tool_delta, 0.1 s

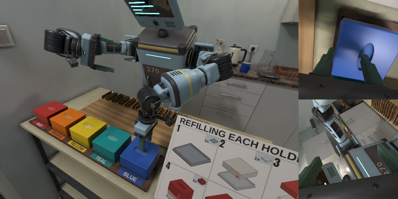R -138 140 591, 94 26 21, -29 94 16, 110. L 9 446 427, 0 100 1, -46 0 -89, 52. Base. Camera 1339, 3 49 87, 100 -5 0

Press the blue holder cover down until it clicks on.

R500500500500500500500 L499521496 B500500500
